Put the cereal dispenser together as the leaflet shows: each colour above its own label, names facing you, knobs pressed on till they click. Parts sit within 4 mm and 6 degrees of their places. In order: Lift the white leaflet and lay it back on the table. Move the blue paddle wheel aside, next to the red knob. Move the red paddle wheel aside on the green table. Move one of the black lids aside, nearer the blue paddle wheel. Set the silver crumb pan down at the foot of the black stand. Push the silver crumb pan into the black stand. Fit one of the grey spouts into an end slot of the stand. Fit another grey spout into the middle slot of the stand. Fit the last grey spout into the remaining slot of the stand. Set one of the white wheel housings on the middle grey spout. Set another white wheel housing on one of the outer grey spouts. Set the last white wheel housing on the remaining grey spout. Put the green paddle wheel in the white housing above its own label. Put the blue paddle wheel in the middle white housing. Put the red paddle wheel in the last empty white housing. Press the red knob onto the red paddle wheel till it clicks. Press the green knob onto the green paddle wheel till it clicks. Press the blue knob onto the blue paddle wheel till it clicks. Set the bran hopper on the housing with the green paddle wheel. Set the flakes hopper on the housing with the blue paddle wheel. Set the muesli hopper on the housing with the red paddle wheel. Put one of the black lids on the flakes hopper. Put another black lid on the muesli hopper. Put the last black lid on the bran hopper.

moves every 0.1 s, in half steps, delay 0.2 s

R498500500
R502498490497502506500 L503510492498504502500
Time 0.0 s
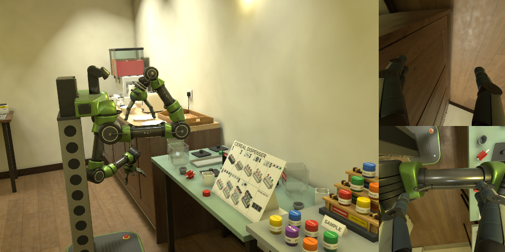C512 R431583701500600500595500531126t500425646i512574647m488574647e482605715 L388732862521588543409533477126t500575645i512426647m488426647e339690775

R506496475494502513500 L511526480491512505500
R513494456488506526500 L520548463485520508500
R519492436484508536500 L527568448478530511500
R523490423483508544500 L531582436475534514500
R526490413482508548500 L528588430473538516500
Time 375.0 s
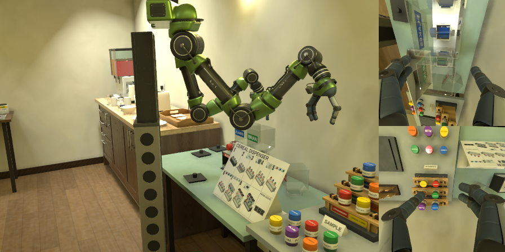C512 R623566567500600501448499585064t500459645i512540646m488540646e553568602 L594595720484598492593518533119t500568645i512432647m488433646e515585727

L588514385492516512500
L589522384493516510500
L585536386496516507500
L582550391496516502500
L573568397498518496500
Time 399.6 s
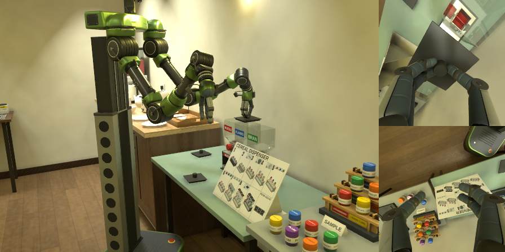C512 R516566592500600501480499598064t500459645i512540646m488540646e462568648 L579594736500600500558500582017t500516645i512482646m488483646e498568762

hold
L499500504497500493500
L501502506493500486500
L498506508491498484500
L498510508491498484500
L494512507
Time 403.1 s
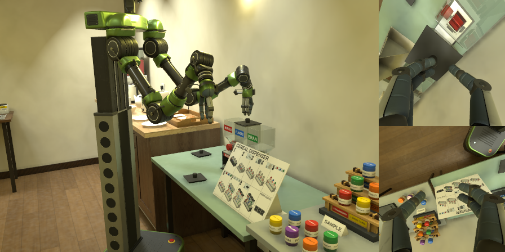C512 R516566592500600502480498598064t500459645i512540646m488540646e462568648 L582589747501600497548502588026t500522645i512479646m488479647e500568766

L514522645498462500500t500504500i500496500m500496500
L508530643498464502500
L501534640500464502500
L495540640500464502500
L484546636500462502500
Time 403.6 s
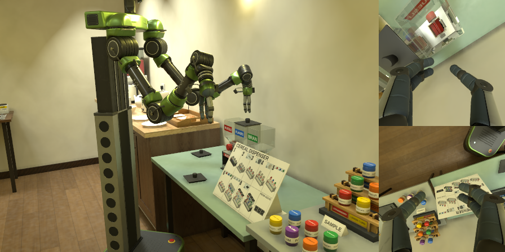C512 R516566592500600502480499598064t500459645i512540646m488540646e462568648 L585593774502600495525504597033t500526646i512476646m488475647e502570778

L470552631500462502500
L454556621500462502500
L437562613499464504500
L426568602502466502500
L415572594502468502500
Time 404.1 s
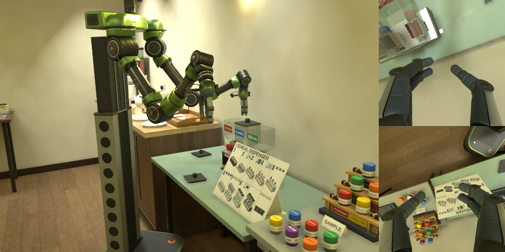C512 R516566592500600501480499598064t500459645i512540646m488540646e462568648 L579603798502600495500505600034t500526646i512475646m488475647e496574788

L408574588502468502500
L403574583502468502500
L402572578502468502500
L401572576503470503500
L399570574503470503500
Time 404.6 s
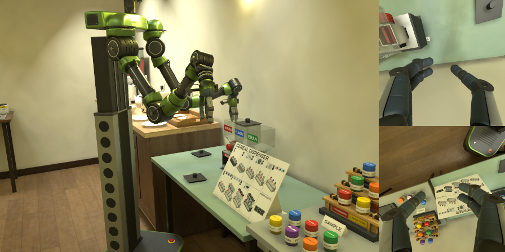C512 R516566592500600501480499598064t500459645i512540646m488540646e462568648 L563617815501600496479504598034t500526646i512475646m488475647e482582794

L398572571503470503500
L398572571502470502500
L396574571502470502500
L396574571502470500500
L396574569504472501500
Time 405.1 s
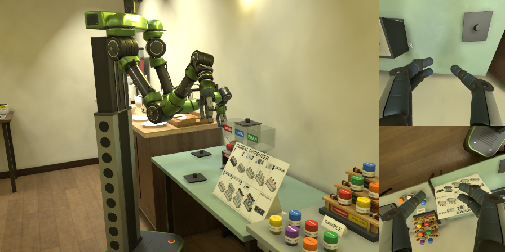C512 R516566592500600501480499598064t500459645i512540646m488540646e462568648 L543631829500600497459503591034t500526646i512475646m488475647e467586796

L397576567504470501500
L397578565504470501500
L400584563504468501500
L405592558504468501500
L417592551502470500500
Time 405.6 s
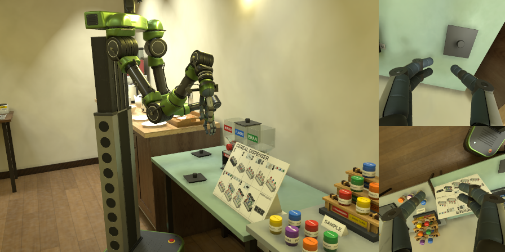C512 R516566592500600501480499598064t500459645i512540646m488540646e462568648 L524646842500600499442501581034t500526646i512475646m488475647e455588795

L436584539502476500500
L457572525502484500500
L477558513502490500500
L490542506
L495524503
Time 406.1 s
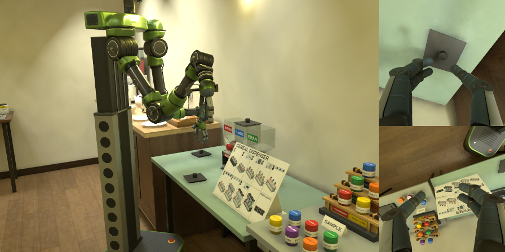C512 R516566592500600501480499598064t500459645i512540646m488540646e462568648 L512662850500600500430500572034t500526646i512475646m488475647e452588794

hold
hold
hold
hold
L498516500
L500532498
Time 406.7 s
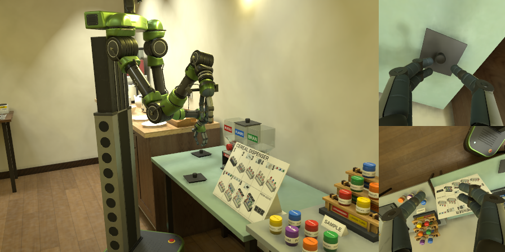C512 R516566592500600501480499598064t500459645i512540646m488540646e462568648 L512665850500600500430500571034t500526646i512475646m488475647e452588794

L500550498
L502556500
L500556500
L500548502t500496500i500503500m500504500
L498536500t500495500i500504500m500505500
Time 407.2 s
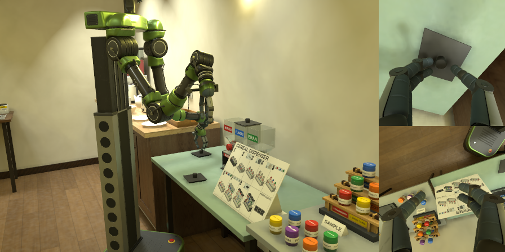C512 R516566592500600501480499598064t500459645i512540646m488540646e462568648 L512674850500600500430500571034t500526646i512475646m488475647e455588796

L498524500t500495500i500504500m500505500
Lt500495500i500504500m500505500
Lt500495500i500504500m500505500
Lt500495500i500504500m500505500
Lt500501500i500504500m500501500
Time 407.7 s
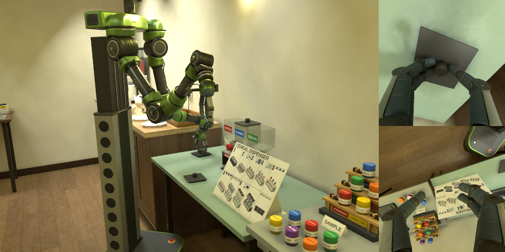C512 R516566592500600501480499598064t500459645i512540646m488540646e462568648 L512678850500600500430500571021t500519646i512480646m488481647e457588797

Lt500499499i500500501m500502499
Lt500492497i500504499m500506498
L498496502t500485495i500508497m500510497
L500474500t500483493i500512495m500513495
L501446496498504500500
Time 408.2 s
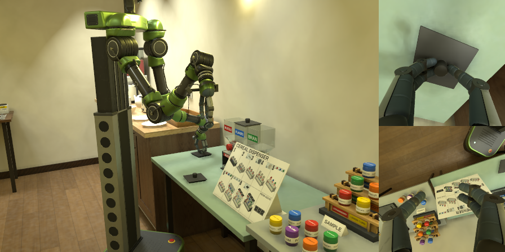C512 R516566592500600501480499598064t500459645i512540646m488540646e462568648 L512678850500600500430500571018t500517645i512482647m488482647e457588797

L509414486498514500500t500488495i500510496m500512496
L520392474496528501500t500491497i500509497m500510497
L532382458496540501500t500489496i500510496m500512496
L541378446496546501500t500487495i500511496m500513495
L547380437494548499500t500485494i500512495m500514495
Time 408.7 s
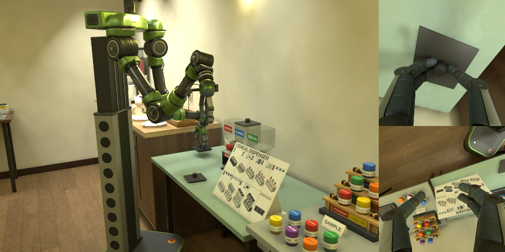C512 R516566592500600501480499598064t500459645i512540646m488540646e462568648 L515663847500600499438501578017t500516645i512482646m488483647e452588794

L550382431494548499500
L552384426492550498500
L554386424494550499500i500512496
L554386424494550499500
L554388424495550497500
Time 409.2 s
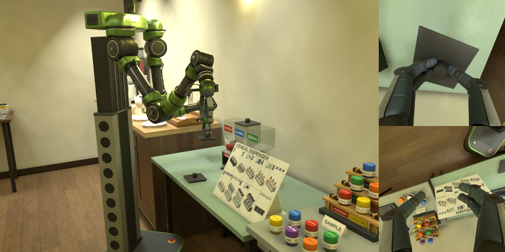C512 R516566592500600501480499598064t500459645i512540646m488540646e462568648 L525641833499600496466504594016t500516645i512482646m488483647e449588792

L553388422493550496500
L553388420493550496500
L554388418493548496500
L554390418495548497500
L554392418495550495500
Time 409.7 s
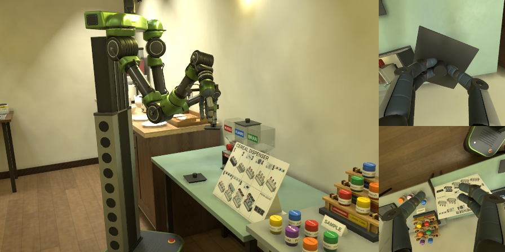C512 R516566592500600501480499598064t500459645i512540646m488540646e462568648 L536619818499600492499508600016t500516645i512482646m488483647e455588792

L552396415495550495500
L553400412497550495500
L554406408499550496500
L556418400501550496500
L559430392503550497500
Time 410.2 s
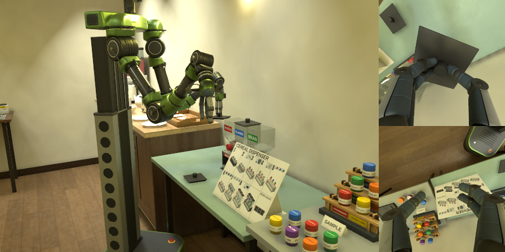C512 R516566592500600501480499598064t500459645i512540646m488540646e462568648 L547598799499600491535509593016t500516645i512482646m488483647e467586791

L561444385505550497500
L562456381507548495500
L560470380507548495500
L557484386509548496500
L544500405507544495500
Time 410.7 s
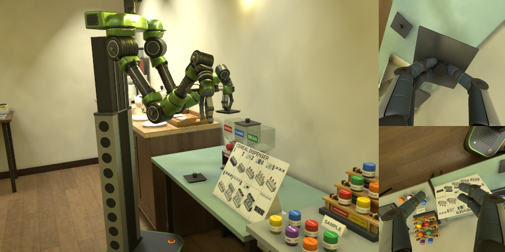C512 R516566592500600501480499598064t500459645i512540646m488540646e462568648 L558589780499600495561505579016t500516645i512482646m488483647e479582784

L533516427507536497500
L518528457
L509536479502512498500t500488496i500511496m500512496
L501528494t500491497i500509497m500510497
L500518500
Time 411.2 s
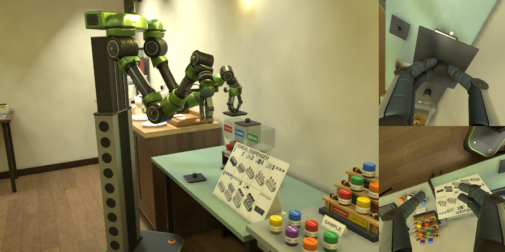C512 R516566592500600501480499598064t500459645i512540646m488540646e462568648 L565592766499600500577500564017t500516645i512482646m488483647e482581779

hold
hold
hold
hold
L499500504492502500500
L499502506483502502500
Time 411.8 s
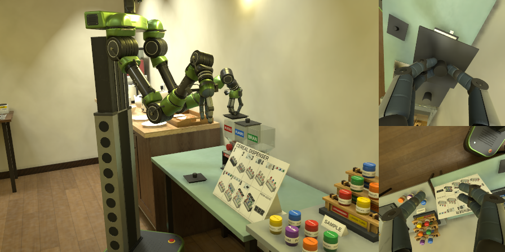C512 R516566592500600501480499598064t500459645i512540646m488540646e462568648 L565594765500600500577500564017t500517645i512482646m488483647e481581779

L499506506479502503500
L501510506481502504500
L500512508
L502514511
L502512511498500500500
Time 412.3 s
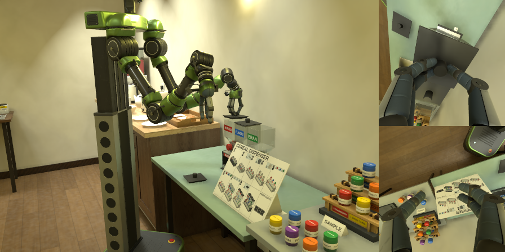C512 R516566592500600501480499598064t500459645i512540646m488540646e462568648 L566596766498599490578508562017t500517645i512482646m488483647e481582781

L500510508505500497500
L499508504509500496500
L496508499513500495500
L495510495512500494500
L495512495511500496500
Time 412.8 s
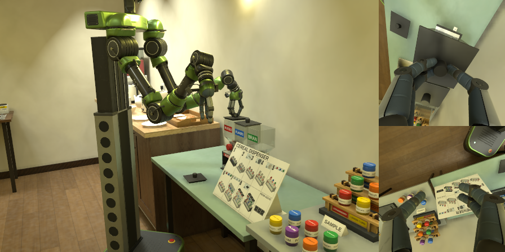C512 R516566592500600501480499598064t500459645i512540646m488540646e462568648 L566598767500600494578504562017t500517645i512482646m488483647e479582781

L495510495507500497500
L497506497
hold
hold
hold
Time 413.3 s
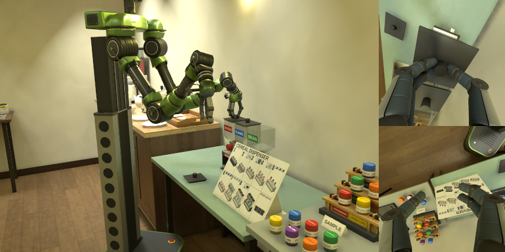C512 R516566592500600501480499598064t500459645i512540646m488540646e462568648 L566600766501600497578501562017t500517645i512482646m488483647e478583781

Lt500495499i500505499m500505499
Lt500501500i500501500m500501500
Lt500501500i500499500m500499500
Lt500502500i500497500m500497500
Lt500502500i500497500m500497500
hold
Li500500499
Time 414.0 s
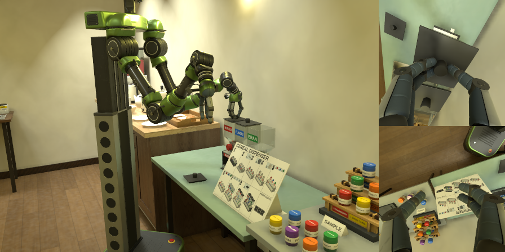C512 R516566592500600501480499598064t500459645i512540646m488540646e462568648 L566600766501600497578501562022t500519646i512480647m488481647e478583781

Lt500502500i500500499m500499500
L498486502i500499500
L498464502i500499501
L482442496499508496500
L460430487499518494500m500500499
L430442472498530489500
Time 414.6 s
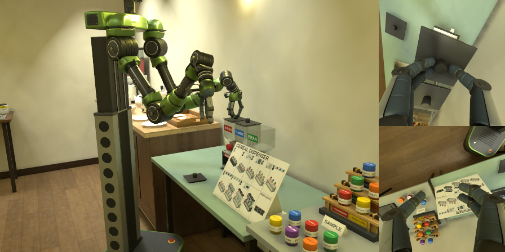C512 R516566592500600501480499598064t500459645i512540646m488540646e462568648 L565596766501600497578501562027t500522646i512478647m488479647e479582780

L404470462498536489500
L387506454498540489500
L384540451498540491500
L388566452497538495500t500504500i500496500m500496500
L398584454498534498500
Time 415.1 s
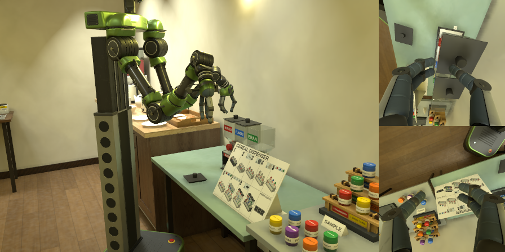C512 R516566592500600502480499598064t500459645i512540646m488540646e462568648 L549591758508600496590495543026t500522646i512478647m488479646e465586783

L406594454500532500500i500497500
L412602453502532500500
L416606454502530502500
L418606455503530503500
L419606457503528503500
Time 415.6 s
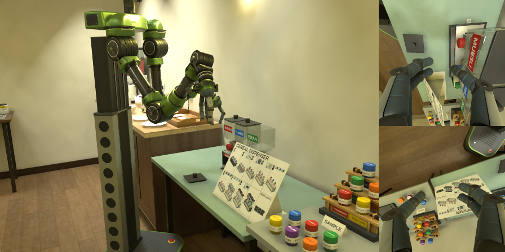C512 R516566592500600501480499598064t500459645i512540646m488540646e462568648 L531609749507600495597494522034t500526646i512475647m488475646e444588793

L421608458503530503500
L423612458503530505500
L423614458503530505500
L425614458503530505500
L427614459503530505500
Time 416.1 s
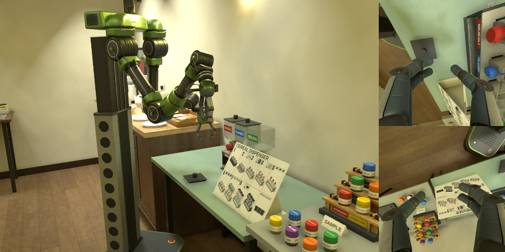C512 R516566592500600501480499598064t500459645i512540646m488540646e462568648 L516630740504600497600496503034t500526646i512475647m488475646e435587802

L431614462503530505500
L435616463503530505500
L445610469501526504500
L458598478502522502500
L472578488
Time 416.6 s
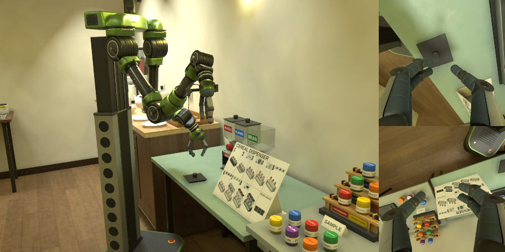C512 R516566592500600501480499598064t500459645i512540646m488540646e462568648 L503652733501600499599499483034t500526646i512475647m488475646e436587806

L485562495500508500500
L492544498
hold
hold
hold
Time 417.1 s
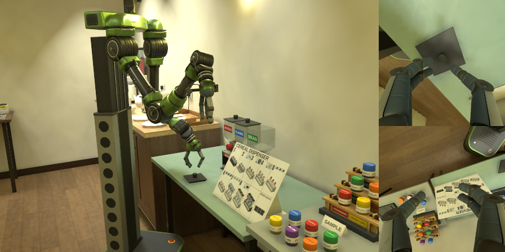C512 R516566592500600501480499598064t500459645i512540646m488540646e462568648 L500665731500600500597500477034t500526646i512475647m488475646e437587805

hold
L500516502
L500534500
L500550500500500502500
L500558500
L500556502
